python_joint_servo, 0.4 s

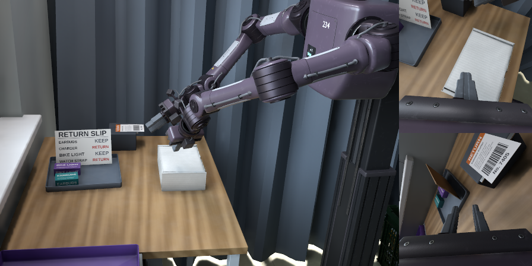R joints 45 70 -93 84 14 -8 -34, 578 -410 119, 82 11 -56, -44 -52 -74, 26. L joints 77 8 -113 73 -24 0 -100, 522 -154 148, 17 -61 -77, -96 -27 0, 0. Torso joints 856. Base. Camera 774 1217 792, -22 -90 -39, -98 21 6
right.servo_j([0.786, 1.218, -1.624, 1.467, 0.238, -0.134, -0.591])
right.gripper.move(0.026)
left.servo_j([1.341, 0.144, -1.969, 1.279, -0.412, 0.008, -1.745])
left.gripper.move(0.000)
torso.move(0.856)
base.move(0.000, 0.000, 0.000)

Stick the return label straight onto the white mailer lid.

right.servo_j([0.575, 1.126, -1.608, 1.219, 0.682, -0.063, -0.220])
left.servo_j([1.338, 0.144, -1.970, 1.277, -0.411, 0.007, -1.745])
